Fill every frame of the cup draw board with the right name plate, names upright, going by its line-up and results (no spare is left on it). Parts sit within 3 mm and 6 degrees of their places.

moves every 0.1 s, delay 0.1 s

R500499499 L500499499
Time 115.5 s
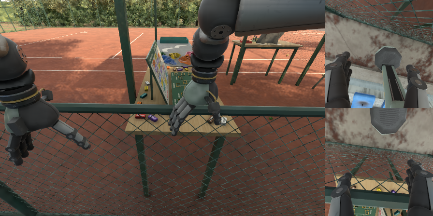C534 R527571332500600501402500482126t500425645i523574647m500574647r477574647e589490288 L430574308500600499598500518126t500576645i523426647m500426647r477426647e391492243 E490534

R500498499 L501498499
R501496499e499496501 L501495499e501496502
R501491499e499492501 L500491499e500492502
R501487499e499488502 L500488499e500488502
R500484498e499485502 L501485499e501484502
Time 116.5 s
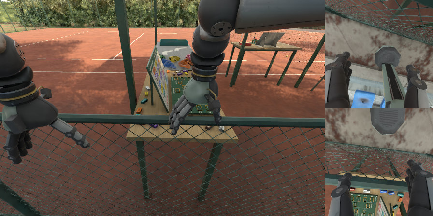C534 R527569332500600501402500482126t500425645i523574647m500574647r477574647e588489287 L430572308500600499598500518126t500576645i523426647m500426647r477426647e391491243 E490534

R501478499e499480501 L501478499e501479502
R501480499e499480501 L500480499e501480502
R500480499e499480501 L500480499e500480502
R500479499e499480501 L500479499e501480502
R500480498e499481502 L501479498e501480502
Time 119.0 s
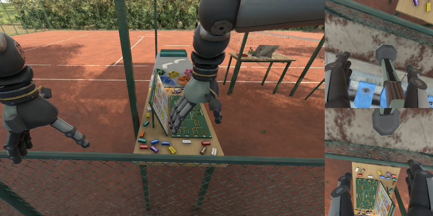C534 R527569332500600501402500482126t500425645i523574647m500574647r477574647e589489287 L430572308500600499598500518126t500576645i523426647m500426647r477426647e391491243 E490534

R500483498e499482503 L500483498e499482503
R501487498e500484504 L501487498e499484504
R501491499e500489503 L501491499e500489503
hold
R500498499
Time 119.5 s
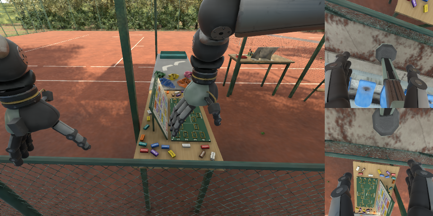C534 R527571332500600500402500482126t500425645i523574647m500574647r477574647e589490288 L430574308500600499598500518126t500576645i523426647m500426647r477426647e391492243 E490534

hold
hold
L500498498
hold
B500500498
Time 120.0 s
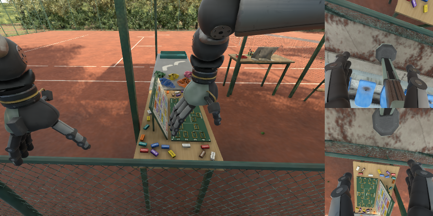C534 R527571332500600501402500482126t500425645i523574647m500574647r477574647e589490288 L430574308500600499598500518126t500576645i523426647m500426647r477426647e391492243 E490534

B501499494
R501499499 B503497488
B505495481
B506494475
B507493469
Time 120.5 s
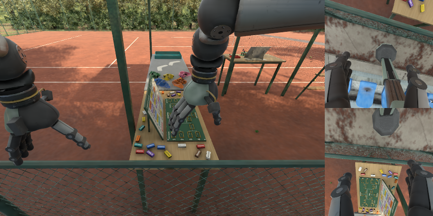C534 R527570332500600501402500482126t500425645i523574647m500574647r477574647e589490288 L430574308500600499598500518126t500576645i523426647m500426647r477426647e391492244 E490534

B508491464
B510490457
B511489452
B512488448
B513486443
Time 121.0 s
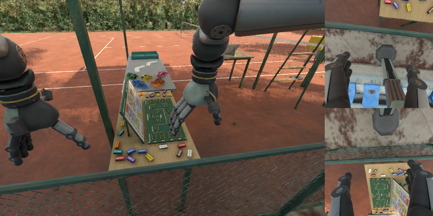C534 R527570332500600501402500482126t500425645i523574647m500574647r477574647e589490288 L430574308500600499598500518126t500576645i523426647m500426647r477426647e391492243 E490534

B514485437
B514484435
B515483431
B516483428
B517482424
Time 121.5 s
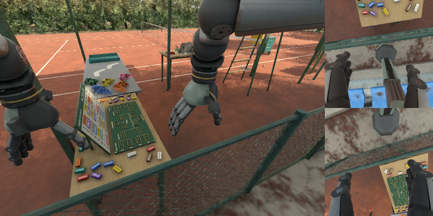C535 R527571332500600500402500482126t500425645i523574647m500574647r477574647e586490288 L430574308500600499598500518126t500576645i523426647m500426647r477426647e390492238 E490534

B517481423
B517480419
B518480418
B518480416
B518479416
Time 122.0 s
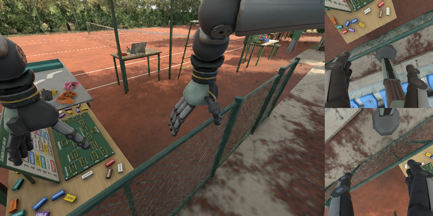C535 R527570332500600500402500482126t500425645i523574647m500574647r477574647e589490287 L430574308500600499598500518126t500576645i523426647m500426647r477426647e391492243 E490534

B518479416
B519480417
B518480416
B518480418
B517481420
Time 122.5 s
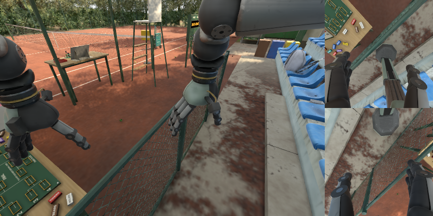C535 R527571332500600500402500482126t500425645i523574647m500574647r477574647e586490288 L430574308500600499598500518126t500576645i523426647m500426647r477426647e389492238 E490534

B517481421
B517482424
B517482426
B515483430
B514484434
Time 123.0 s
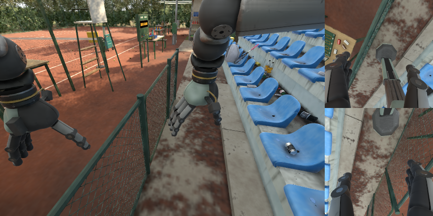C535 R527571332500600500402500482126t500425645i523574647m500574647r477574647e589490287 L430574308500600499598500518126t500576645i523426647m500426647r477426647e391492242 E490534

B514485438
B513486441
B512487445
B511489452
B510490458
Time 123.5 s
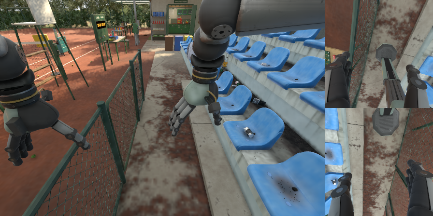C535 R527571332500600500402500482126t500425645i523574647m500574647r477574647e589490287 L430574308500600499598500518126t500576645i523426647m500426647r477426647e390492242 E490534

B508491463
B507492467
B506494474
B505496480
B503497486
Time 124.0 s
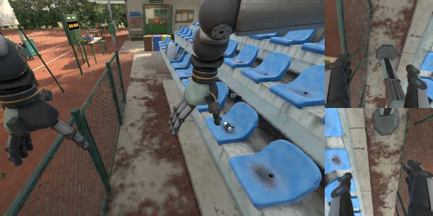C535 R527570332500600501402500482126t500425645i523574647m500574647r477574647e588490287 L430574308500600499598500518126t500576645i523426647m500426647r477426647e390492243 E490534

B502498492
hold
B502500500
B504500501
B506500501
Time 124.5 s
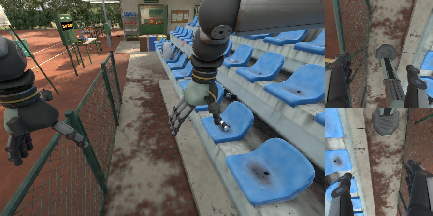C534 R527570332500600501402500482126t500425645i523574647m500574647r477574647e589490288 L430574308500600500598500518126t500576645i523426647m500426647r477426647e391492243 E490534

B509500500
B511500500
B513500500
B515500500
B518500500
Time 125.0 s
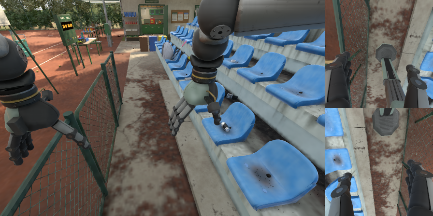C534 R527571332500600500402500482126t500425645i523574647m500574647r477574647e589490288 L430574308500600499598500518126t500576645i523426647m500426647r477426647e391492243 E490534

B519500500
B521500500
B523501500
B526501500
B527500500
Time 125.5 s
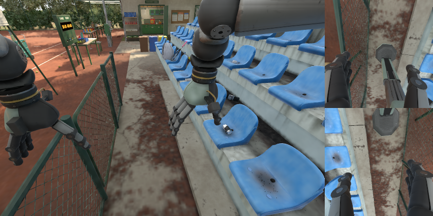C534 R527570332500600501402500482126t500425645i523574647m500574647r477574647e589490288 L430574308500600499598500518126t500576645i523426647m500426647r477426647e391492243 E490534

B530500500
B532500500
B534500500
B535500500
B536500500
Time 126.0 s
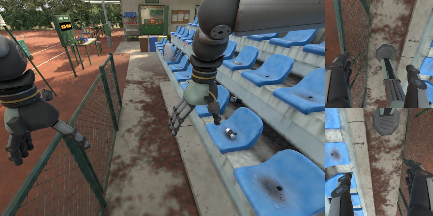C534 R527571332500600500402500482126t500425645i523574647m500574647r477574647e589490288 L430574308500600499598500518126t500576645i523426647m500426647r477426647e391492243 E490534

B539500500
B540500501
B542500501
B543500500
B545500500
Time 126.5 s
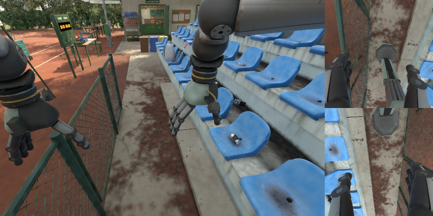C534 R527570332500600501402500482126t500425645i523574647m500574647r477574647e589490285 L430574308500600499598500518126t500576645i523426647m500426647r477426647e391492241 E490534

B545501500
B547501500
B548500500
B550500500
B552500500
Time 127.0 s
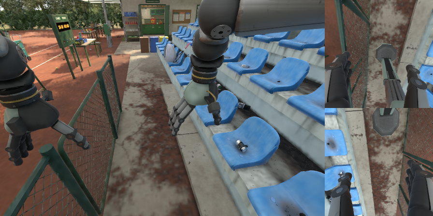C534 R527570332500600501402500482126t500425645i523574647m500574647r477574647e589490285 L430574308500600499598500518126t500576645i523426647m500426647r477426647e391492240 E490534

B553500500
B555500501
B554500501
B554500500
B557500500
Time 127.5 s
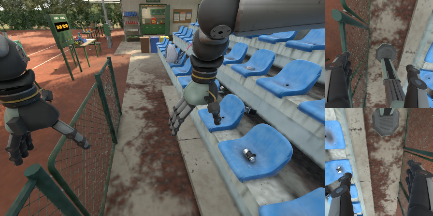C535 R527571332500600500402500482126t500425645i523574647m500574647r477574647e589490287 L430574308500600499598500518126t500576645i523426647m500426647r477426647e391492243 E490534

B557500500
B558500500
B559501500
B558501500
B559500500
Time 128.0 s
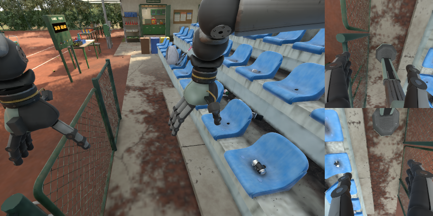C534 R527571332500600500402500482126t500425645i523574647m500574647r477574647e589490284 L430574308500600499598500518126t500576645i523426647m500426647r477426647e391492240 E490534

B560500501
B561500501
B560500500
B559500500
B561501500
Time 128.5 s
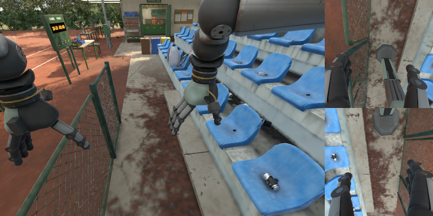C534 R527571332500600500402500482126t500425645i523574647m500574647r477574647e589490284 L430574308500600499598500518126t500576645i523426647m500426647r477426647e391492240 E490534

B560500500
B561500500
B560500501
B560501500
B560500500
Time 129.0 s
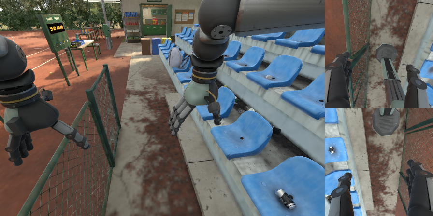C534 R527570332500600501402500482126t500425645i523574647m500574647r477574647e589490284 L430574308500600499598500518126t500576645i523426647m500426647r477426647e391492240 E490534

B559500500
B558500501
B557500500
B558500500
B557501500
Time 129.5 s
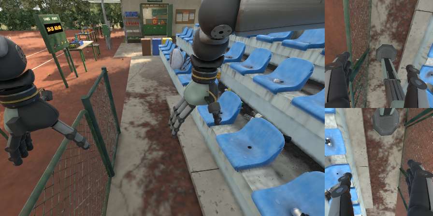C534 R527570332500600501402500482126t500425645i523574647m500574647r477574647e589490288 L430574308500600499598500518126t500576645i523426647m500426647r477426647e391492243 E490534

B555501501
B555500500
B553500500
B554500500
B551500500
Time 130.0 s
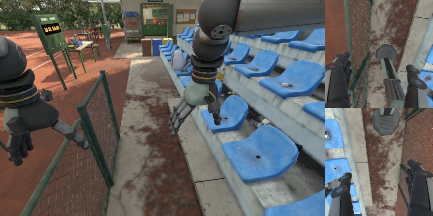C535 R527570332500600500402500482126t500425645i523574647m500574647r477574647e590490284 L430574308500600499598500518126t500576645i523426647m500426647r477426647e391492240 E490534

B551500500
B549500500
B548500501
B546500501
B546500500
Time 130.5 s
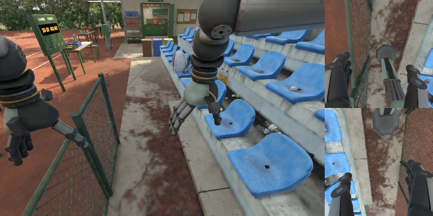C535 R527571332500600500402500482126t500425645i523574647m500574647r477574647e590490284 L430574308500600499598500518126t500576645i523426647m500426647r477426647e391492240 E490534

B544500500
B543501500
B540501500
B538500500
B537500500
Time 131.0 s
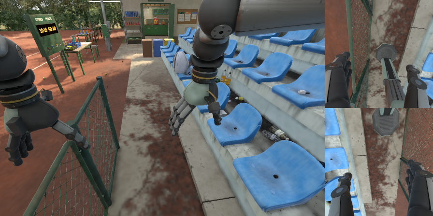C535 R527571332500600500402500482126t500425645i523574647m500574647r477574647e589490287 L430574308500600499598500518126t500576645i523426647m500426647r477426647e391492242 E490534

B535500500
B533500500
B532500500
B529500500
B528500501
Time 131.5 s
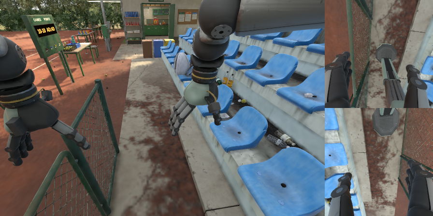C535 R527570332500600500402500482126t500425645i523574647m500574647r477574647e589490286 L430574308500600499598500518126t500576645i523426647m500426647r477426647e391492241 E490534

B525500501
B523500500
B521500500
B519500500
B517500500
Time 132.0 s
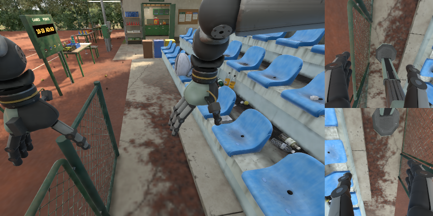C535 R527570332500600500402500482126t500425645i523574647m500574647r477574647e589490287 L430574308500600499598500518126t500576645i523426647m500426647r477426647e391492242 E490534

B515500500
B513500500
B511500500
B509500500
B507500500
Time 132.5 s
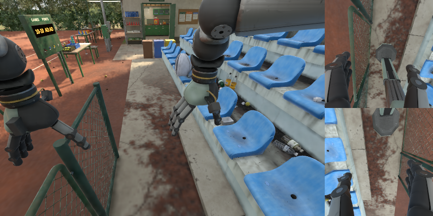C535 R527570332500600500402500482126t500425645i523574647m500574647r477574647e589490286 L430574308500600499598500518126t500576645i523426647m500426647r477426647e391492242 E490534

B504500500
hold
hold
hold
B501500500
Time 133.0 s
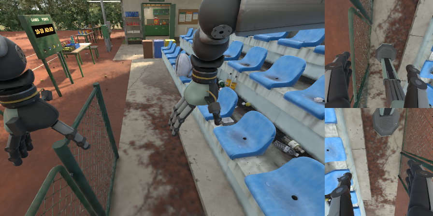C534 R527570332500600501402500482126t500425645i523574647m500574647r477574647e589490287 L430574308500600499598500518126t500576645i523426647m500426647r477426647e391492243 E490534

B503500500
B505500500
B507500500
B509499500
B511499500
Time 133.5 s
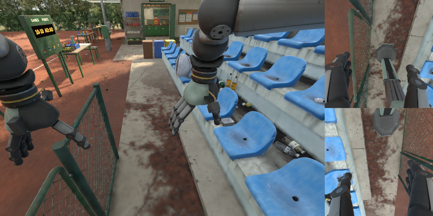C534 R527571332500600500402500482126t500425645i523574647m500574647r477574647e589490288 L430574308500600499598500518126t500576645i523426647m500426647r477426647e391492243 E490534

B513499499
B516499499
B518499500
B519499500
B521499499
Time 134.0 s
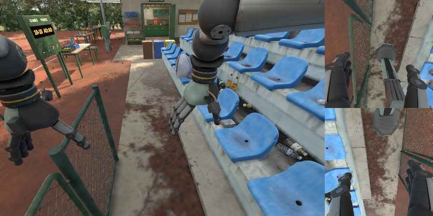C534 R527571332500600501402500482126t500425645i523574647m500574647r477574647e589490288 L430574308500600499598500518126t500576645i523426647m500426647r477426647e391492243 E490534

B524499499
B526499500
B528499500
B529499499
B531498499
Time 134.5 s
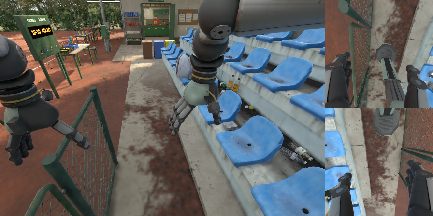C534 R527570332500600501402500482126t500425645i523574647m500574647r477574647e589490286 L430574308500600499598500518126t500576645i523426647m500426647r477426647e391492242 E490534

B534498499
B536498499
B537498499
B539498499
B541498499
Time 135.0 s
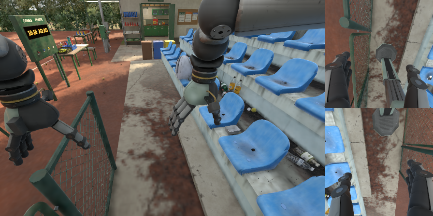C534 R527570332500600501402500482126t500425645i523574647m500574647r477574647e589490286 L430574308500600499598500518126t500576645i523426647m500426647r477426647e391492241 E490534

B542498499
B543498499
B545498499
B547498499
B547498499
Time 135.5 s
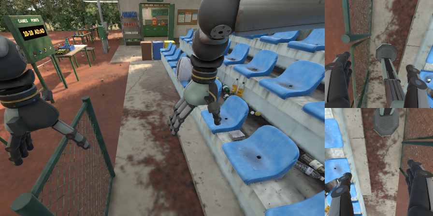C534 R527570332500600501402500482126t500425645i523574647m500574647r477574647e589490285 L430574308500600499598500518126t500576645i523426647m500426647r477426647e391492241 E490534

B549497499
B551497499
B551497499
B552498499
B553498499
